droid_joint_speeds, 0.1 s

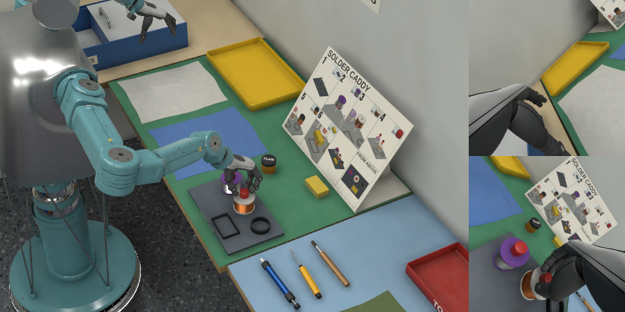R joints 74 100 -81 121 57 -45 35, 421 -481 70, -3 -15 -99, 100 0 -3, 25, tips 14 28 124, 21 65 124, 3 71 125. L joints 84 60 -70 132 53 -87 69, 479 224 149, 0 0 -100, -100 0 0, 96, tips 15 12 123, 21 -106 124, 4 -106 125. Torso joints 241. Base. Camera -249 -1717 1475, 34 66 -67, 88 -47 0

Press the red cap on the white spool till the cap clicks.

[0.00, 0.00, 0.00, 0.00, 0.00, 0.00, 0.00, 0.63, 0.009, -0.011, 0.000, 0.000, 0.012, 0.003, 0.010, -0.012, 0.000, 0.00, 0.00, 0.00, 0.00, 0.00, 0.00, 0.00, 0.00, 0.000, 0.000, 0.000, 0.000, 0.000, 0.000, 0.000, 0.000, 0.000, 0.000, 0.000, 0.000, 0.00]
